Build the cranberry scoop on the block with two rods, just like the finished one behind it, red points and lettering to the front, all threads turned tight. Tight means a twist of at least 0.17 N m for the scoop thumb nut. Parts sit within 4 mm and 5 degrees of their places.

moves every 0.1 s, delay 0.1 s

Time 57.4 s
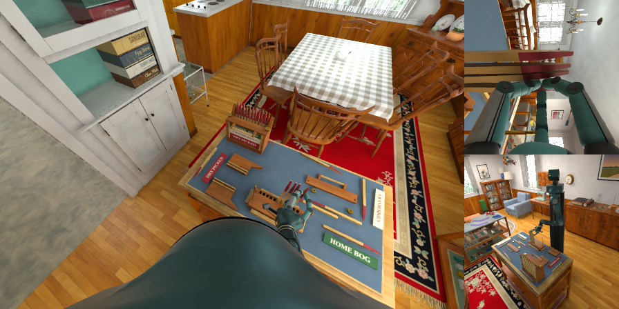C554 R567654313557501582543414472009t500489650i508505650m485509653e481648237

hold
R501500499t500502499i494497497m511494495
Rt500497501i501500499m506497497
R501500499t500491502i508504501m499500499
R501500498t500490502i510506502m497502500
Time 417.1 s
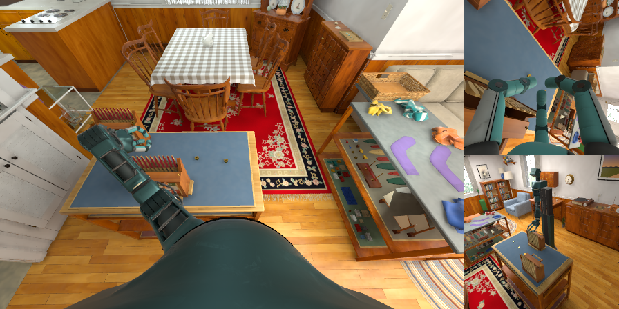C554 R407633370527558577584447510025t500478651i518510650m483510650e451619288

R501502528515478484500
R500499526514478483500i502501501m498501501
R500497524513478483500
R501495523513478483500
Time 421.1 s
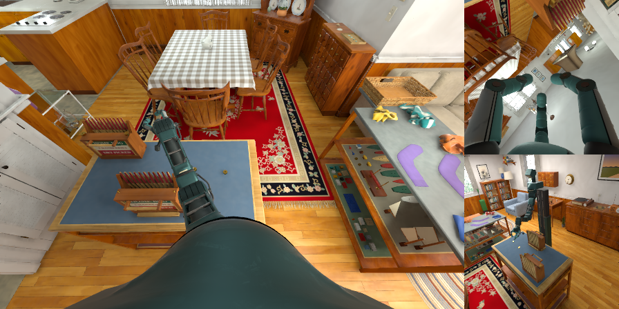C554 R411635395431524569462408494036t500474652i523513652m477513652e472625299

R515527491506478477500
R515527491506477477500
R515526491505477477500
R516525490505477478500
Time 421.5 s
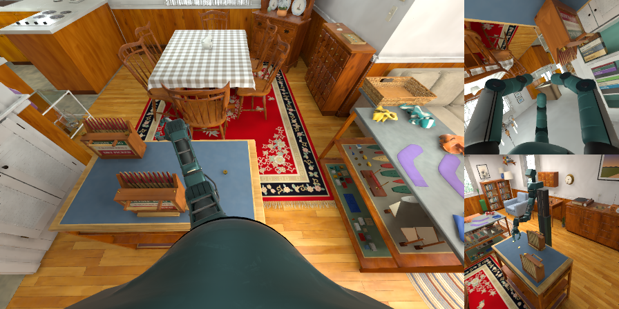C554 R417647390423544546439427469036t500474652i523513652m477513652e476626299

R516524489506477478500
R516524489506477478500
R516525489505477478500
R516525490505477478500
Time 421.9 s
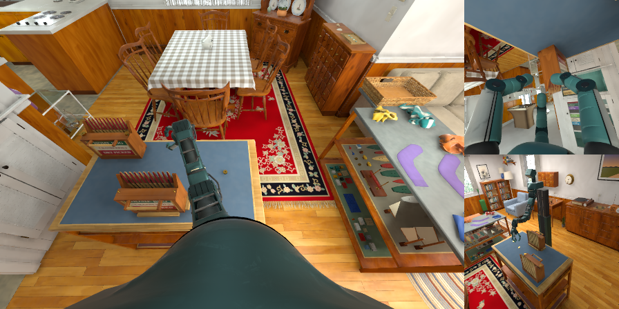C554 R425658385429566525435452442036t500474652i523513652m477513652e478626300

R516524490504476478500
R516523489504476478500
R516524489505476479500
R516525488505476479500
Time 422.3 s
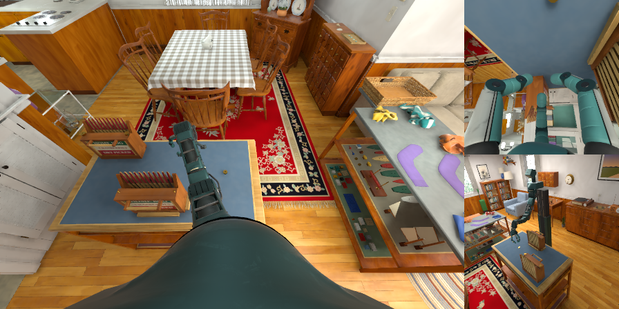C554 R432669380448585508448476418036t500474652i523513652m477513652e478625300

R516524489504476478500
R516523489504476478500
R516524489504477479500
R516524489503477479500
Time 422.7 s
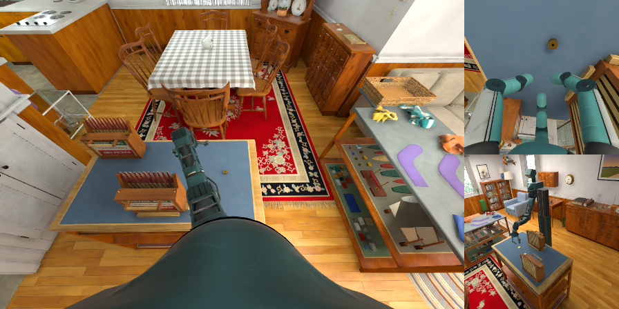C554 R440680375477597500476494403036t500474652i523513652m477513652e476627298

R514524490503478481500
R510526493502484486500
R506528496501491491500
R503522498501495496500
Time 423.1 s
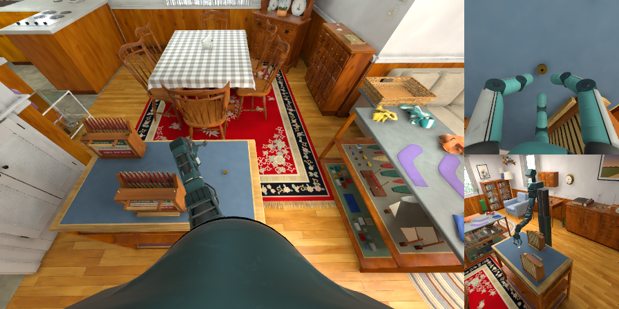C554 R445692372499600499500499400036t500474652i523513652m477513652e475629296

R501514499
R500507500
R500502500
hold
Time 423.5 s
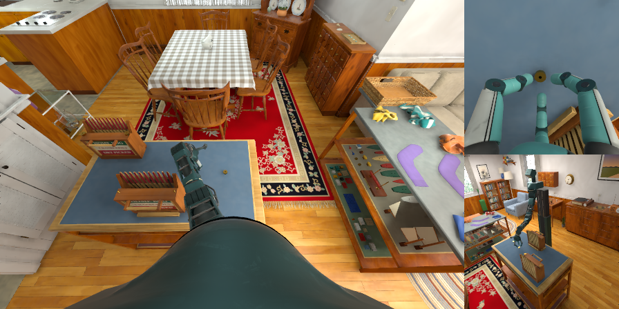C554 R446696371500600500502500400036t500474652i523513652m477513652e475629295

hold
R500508502
R500515503
R500518502
R500516501
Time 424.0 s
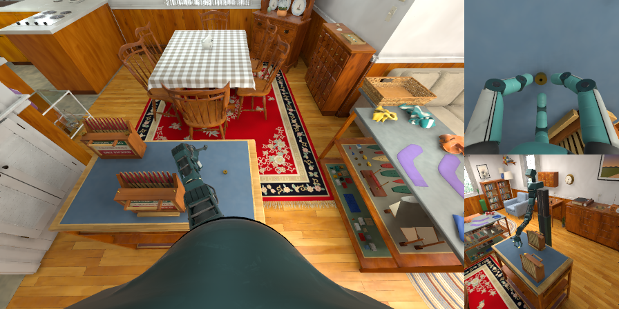C554 R446700372500600500502500400036t500474652i523513652m477513652e474627297

R500510500
hold
hold
Rt500503500i498499500m502499500
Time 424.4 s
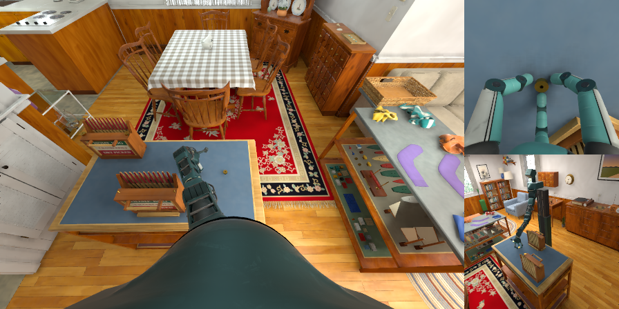C554 R446703372500600500502500400036t500474652i523513652m477513652e474626298

Rt500505500i496498500m504498500
Ri496498500
Rt500505500i496498500m504498500
Rt500505500i496498500m504498500
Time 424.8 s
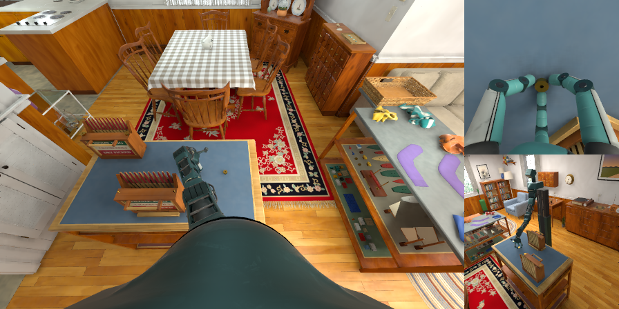C554 R446703372500600500502500400027t500479652i519511652m481511652e474626298

R500500500t500505500i496498500m504498500
Rt500505500i496498500m504498500
Rt500501500i499499500m501500500
Rt500504498i495497497m505497497
Rt500507496i490494495m509495495
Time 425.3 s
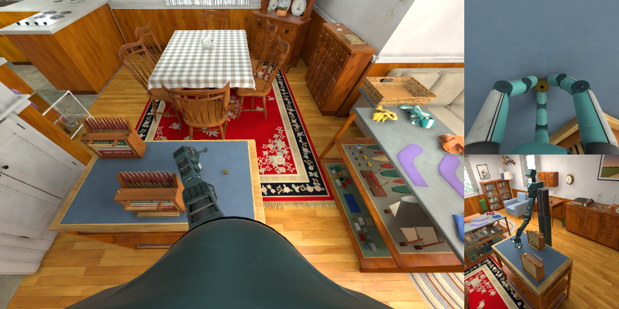C554 R446703372500600500502500400022t500482653i517510653m483510653e474626298

Rt500509495i488493494m511494494
hold
hold
R499491500
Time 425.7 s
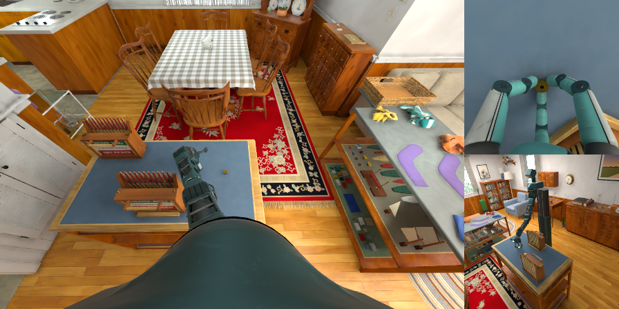C554 R446703372500600500502500400019t500483652i516509652m484509652e474626298

R497482500
R491474498500499500500
R483469495500497499500
R472463492499494499500
